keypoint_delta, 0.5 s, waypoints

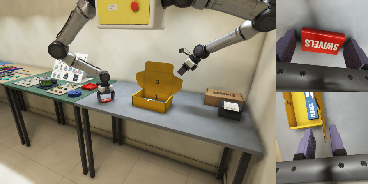R 289 254 1015, -54 79 29, 47 -1 88, 30. L -230 483 1073, -1 100 0, 83 1 55, 94. Base. Camera 503, 1 37 93, 100 -2 0

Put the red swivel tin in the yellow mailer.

R500500500 L500504500482500489517501512 B500500500
